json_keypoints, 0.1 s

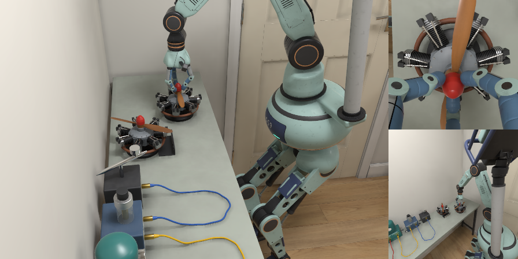R 373 -158 920, -1 1 -100, 86 -50 -1, 22, tips 0 -19 146, 17 9 146, -17 9 145. Base. Camera 762 1075 1618, -28 -77 -57, -94 35 0
{"arm": {"points": [374.5, -158.8, 1039.5, 355.2, -147.1, 919.8, 391.6, -168.3, 919.2], "thumb": [0.0, -19.2, 145.7], "index": [16.8, 8.7, 145.6], "middle": [-16.7, 9.3, 145.5]}, "base": [0.0, 0.0, 0.000]}

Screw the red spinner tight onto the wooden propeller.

{"arm": {"points": [375.0, -158.5, 1040.5, 367.1, -146.0, 920.7, 380.8, -169.6, 920.4], "thumb": [0.0, -8.5, 141.1], "index": [2.2, 1.8, 138.3], "middle": [-2.7, 1.4, 138.0]}}
